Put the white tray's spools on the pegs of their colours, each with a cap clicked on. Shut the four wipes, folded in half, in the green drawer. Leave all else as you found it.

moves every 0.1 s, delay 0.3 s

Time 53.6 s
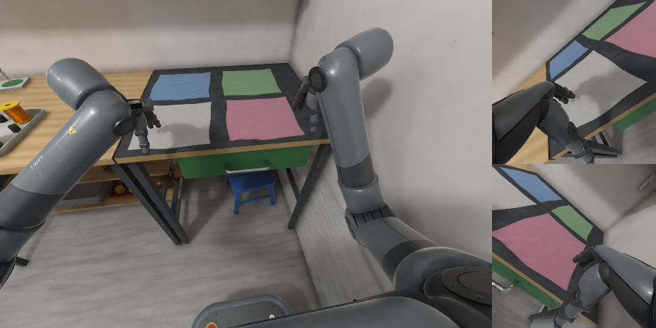C548 R540578364500600500485500599096t517487622i529606624m506607625r482607621e570602294 L429586353501600500514500401096t517513622i529394623m506393625r482393621e387583265 E491548

hold
E509497
E530490
E562479
E595468
E624458
E642452
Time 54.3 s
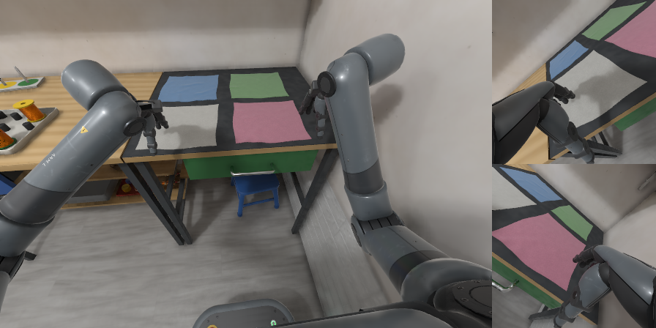C547 R545578362500600500489500599096t517487622i529606624m506607625r482607621e572602292 L434587355500600500511500401096t517513622i529394623m506393625r482393621e388583269 E493548

E647450
E641452
E622458
E594468
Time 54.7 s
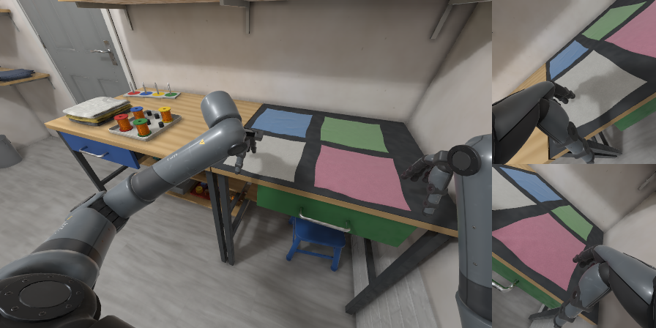C537 R607582316500600500542500591096t517487622i529606624m506607625r482607621e594606242 L509591368500600499457500410096t517513622i529394623m506393625r482393621e425587318 E525537

E558480
hold
hold
hold
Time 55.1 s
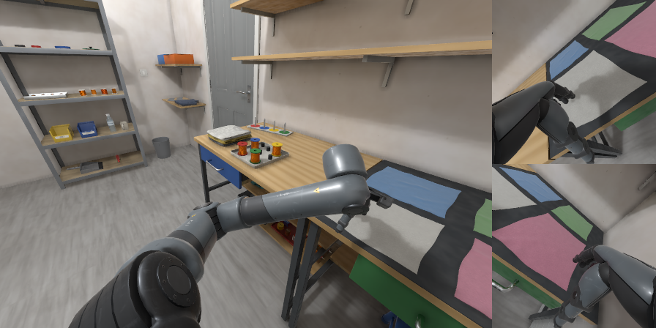C527 R637586250500600500581500559096t517487622i529606624m506607625r482607621e588610192 L576595344500600499419500442096t517513622i529394623m506393625r482393621e478592341 E554527

hold
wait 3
R500497500 L500497500
R500493500e500493500 L500493500e500493500
R500487500e499487499 L500487500e499487500
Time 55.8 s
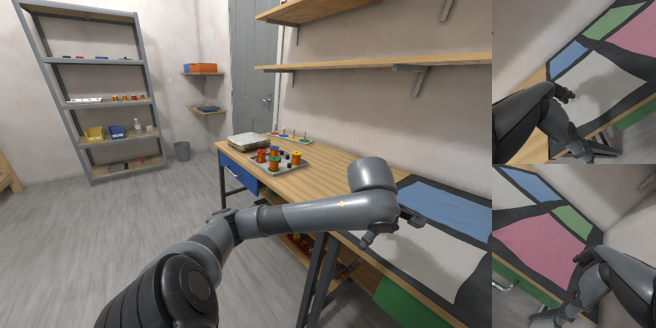C526 R638587241500600500584500554096t517487622i529606624m506607625r482607621e586611186 L583595338500600499415500447096t517513622i529394623m506393625r482393621e485592342 E557526

R500482500e499482499 L500482500e499482500
R499478500e500479500 L499478499e500479500
R500474500e502476502 L500474500e501476501
R500474500e503476502 L500474500e502477501
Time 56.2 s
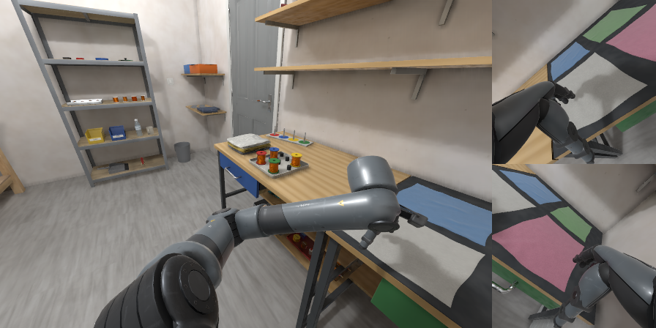C526 R638586241500600500584500554096t517487622i529606624m506607625r482607621e586612186 L583595338500600499415500447096t517513622i529394623m506393625r482393621e485593342 E557526

R500478500e501479501 L500478500e501479500
R500480499e499480500 L500480500e500480500
R500480499e499480499 L500480500e500480500
R500479500e500479500 L500479500e500479500
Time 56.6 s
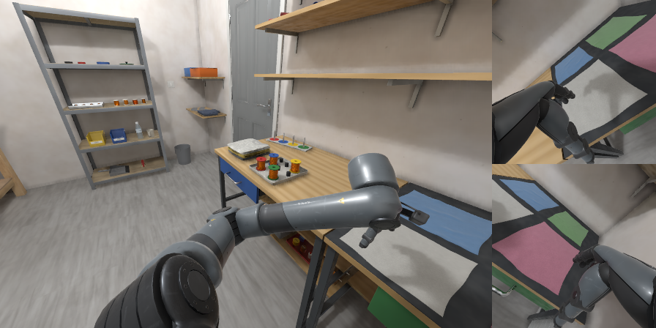C526 R638585241500600500584500554096t517487622i529606624m506607625r482607621e587611187 L583593338500600499415500447096t517513622i529394623m506393625r482393621e486592342 E557526

R500478500e500478500 L500478500e500479500
R500478500e500478500 L500477500e500478500
R499480500e499479499 L500479500e499479500
R499479500e499479499 L500479500e499479500
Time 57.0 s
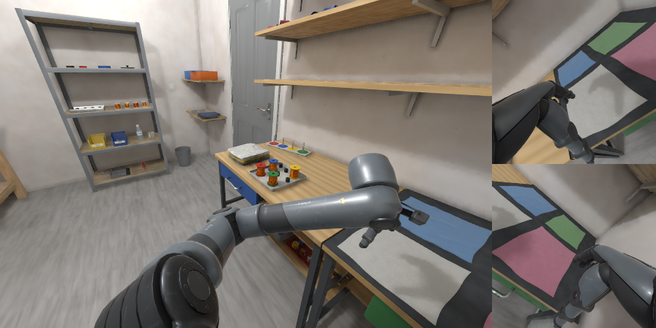C526 R638585241500600500584500554096t517487622i529606624m506607625r482607621e587611187 L583594338500600499415500447096t517513622i529394623m506393625r482393621e486593342 E557526

R500477500e500478500 L499478500e500478500
R500477500e501478501 L499478500e500478500
R500479500e500479500 L500479499e500479500
R500480500e500479500 L500479499e500479500
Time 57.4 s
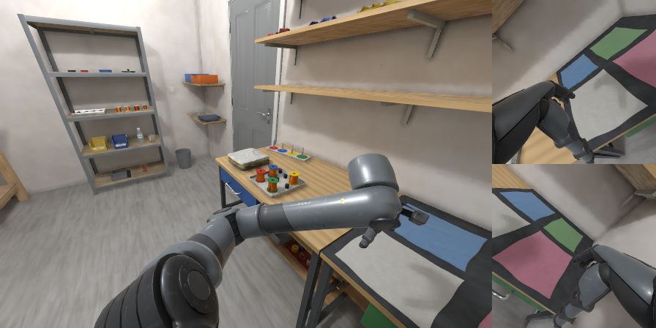C526 R638585241500600500584500554096t517487622i529606624m506607625r482607621e587611187 L583594338500600499415500447096t517513622i529394623m506393625r482393621e486593342 E557526

R500480500e500480500 L500479500e500479500
R500481500e499480500 L500481500e500480500
R500479500e500479500 L500480500e500479500
R500480500e499480499 L500481500e499480500
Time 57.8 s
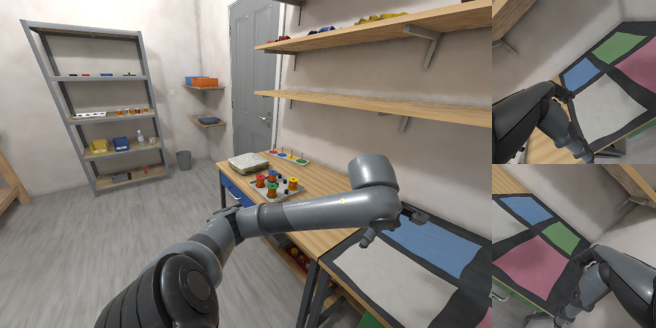C526 R638585241500600500584500554096t517487622i529606624m506607625r482607621e587611187 L583593338500600499415500447096t517513622i529394623m506393625r482393621e486592342 E557526

R500484500e497482498 L500483500e498481499
R500490500e497487497 L500489500e498486499
R500495500
hold
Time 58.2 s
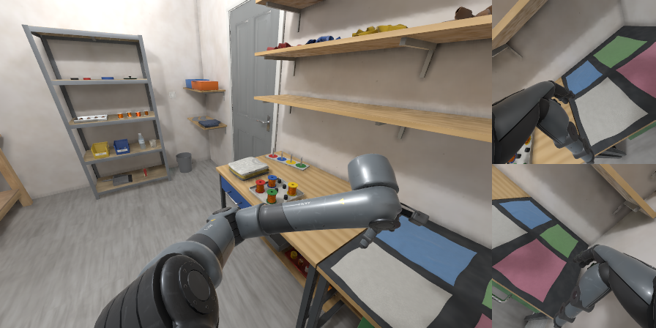C526 R638585241500600500584500554096t517487622i529606623m506607625r482607621e587611187 L583594338500600499415500447096t517513622i529394623m506393625r482393621e486593342 E557526

R500499500
hold
hold
E500501
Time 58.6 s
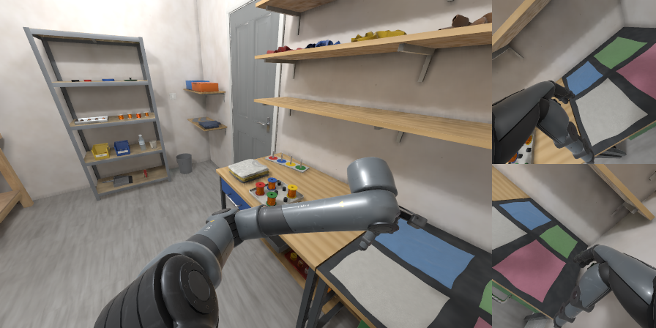C526 R638587241500600500584500554096t517487622i529606623m506607625r482607621e586611186 L583596338500600499415500447096t517513622i529394623m506393625r482393621e485592342 E557526

E514508
E542521
E573537
E594547
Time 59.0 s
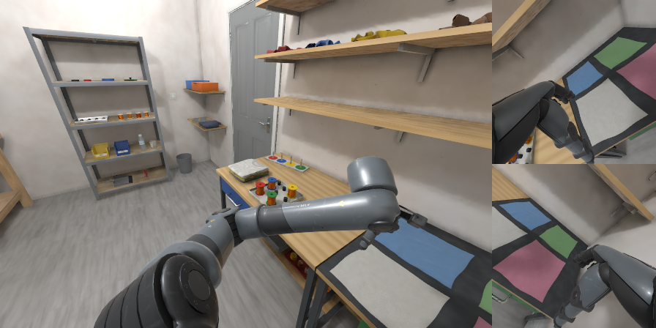C526 R638586241500600500584500554096t517487622i529606623m506607625r482607621e586611186 L583595338500600499415500447096t517513622i529394623m506393625r482393621e485592342 E557526

E594547
E572536
hold
hold
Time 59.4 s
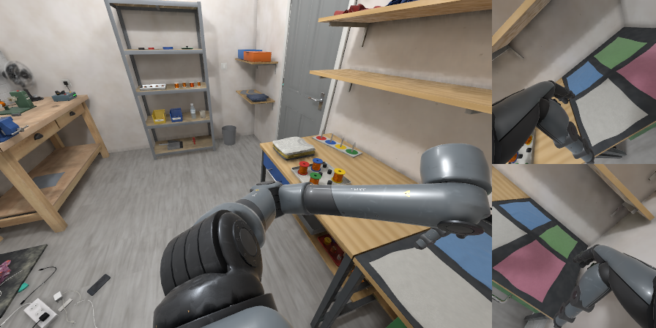C533 R637584208500600500595500532096t517487622i529606623m506607625r482607621e574608167 L608592315500600499405500469096t517513622i529394623m506393625r482393621e514589342 E571533

hold
hold
hold
hold
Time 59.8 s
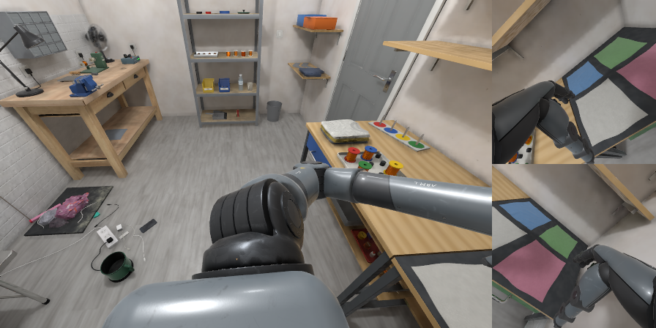C540 R628581175500600500600500507096t517487622i529606623m506607625r482607621e557605151 L626590286500600500400500494096t517513622i529394623m506393625r482393621e541586336 E586540

hold
B500500502
B501500506
B502500513
B502500522
L500500501 B503500529
R500500502 B504500536
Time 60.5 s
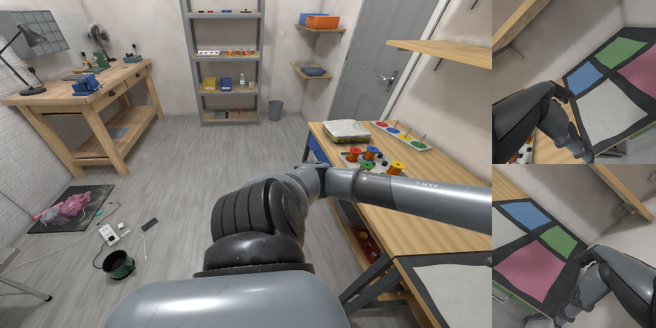C540 R628581174500600500600500507096t517487622i529606623m506607625r482607621e557605151 L626589286500600500400500494096t517513622i529394623m506393625r482393621e542586336 E586540

L499500502 B505500542
B506500547
B507500553
R500499501 B507500558
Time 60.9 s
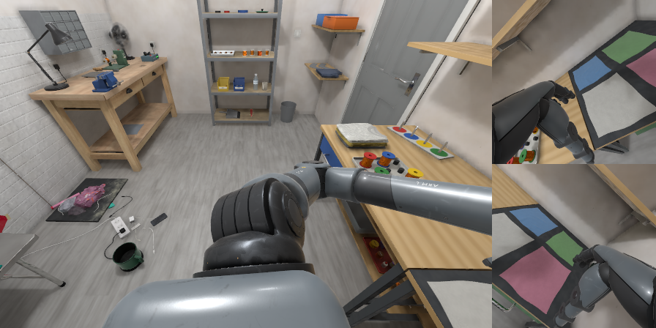C540 R628581175500600500600500507096t517487622i529606623m506607625r482607621e557605151 L626589286500600500400500494096t517513622i529394623m506393625r482393621e542586336 E586540

B508500564
L499499501 B508501568
B509501573
R500500501 B509501577
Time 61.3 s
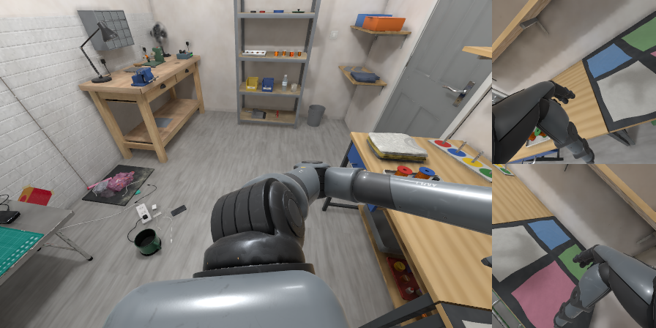C540 R628581175500600500600500507096t517487622i529606623m506607625r482607621e556605151 L626590286500600500400499494096t517513622i529394623m506393625r482393621e541586336 E586540

B510501580
B510501582
B510501584
B510501586
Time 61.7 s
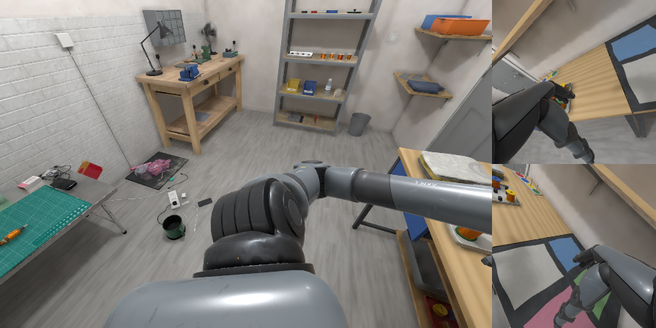C540 R628581175500600500600500507096t517487622i529606623m506607625r482607621e557605151 L626589286500600500400500494096t517513622i529394623m506393625r482393621e541586336 E586540

L499500501 B511501587
B511501587
B510501586
B510501585
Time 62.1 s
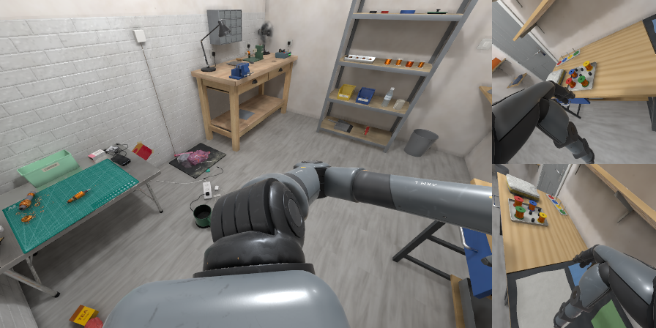C540 R628581175500600500600500507096t517487622i529606623m506607625r482607621e556605151 L626589286500600500400499494096t517513622i529394623m506393625r482393621e541586336 E586540

B510501584
B510501582
B510501578
B509501574
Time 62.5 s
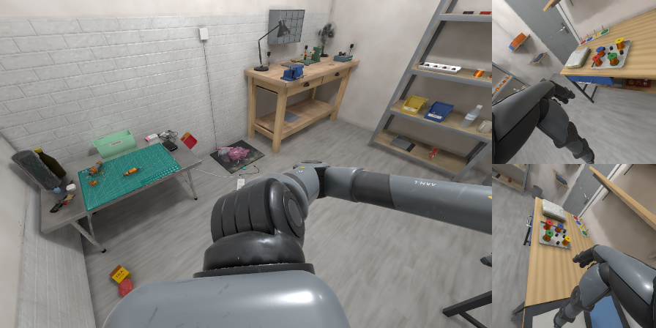C540 R628581175500600500600500507096t517487622i529606623m506607625r482607621e556605151 L626590286499600499400499494096t517513622i529394623m506393625r482393621e541586336 E586540

L500499499 B508501570
B508501566
B508501561
B507501555
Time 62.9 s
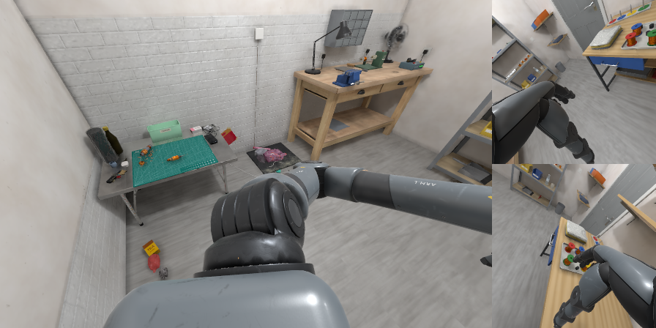C540 R628581175500600500600500507096t517487622i529606623m506607625r482607621e556605151 L626590286500600499400499494096t517513622i529394623m506393625r482393621e541586336 E586540

R500500499 B506501549
L500500499 B505501543
B504501538
R499500499 B504501532
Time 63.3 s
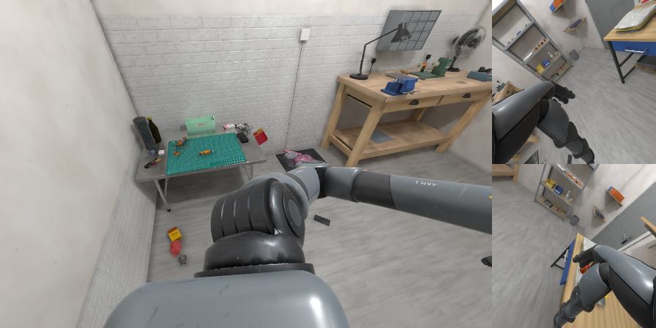C540 R628581175500600500600500507096t517487622i529606623m506607625r482607621e557605151 L626589286500600499400500494096t517513622i529394623m506393625r482393621e541586336 E586540

R499500499 B503501525
L500500499 B502500517
R499500498 L500500498 B501500509
B501500504
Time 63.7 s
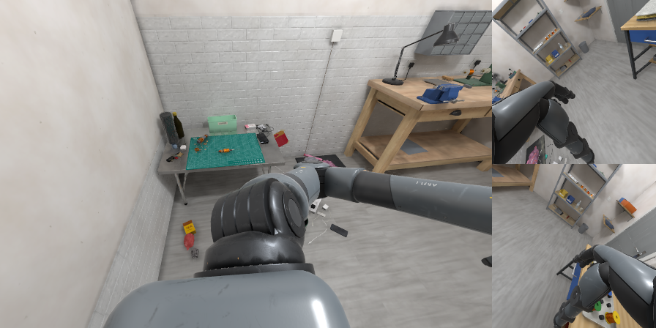C540 R628581175500600500600500507096t517487622i529606623m506607625r482607621e558605151 L626589286500600499400500494096t517513622i529394623m506393625r482393621e541586336 E586540

B505500501
B512500500
B521500499
B529500498
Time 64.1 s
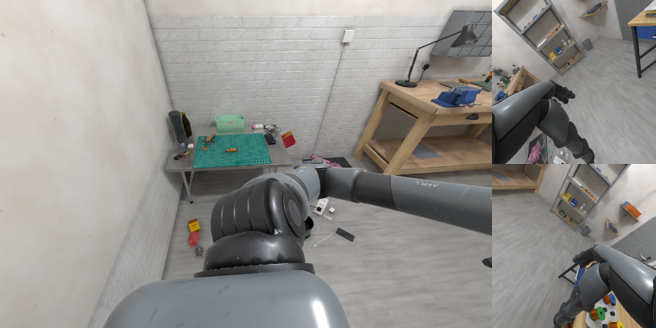C540 R628581174500600500600500507096t517487622i529606623m506607625r482607621e556605150 L626589286500600499400500494096t517513622i529394623m506393625r482393621e542586336 E586540

B537500497
B543500497
R501500500 B549500498
B554500499
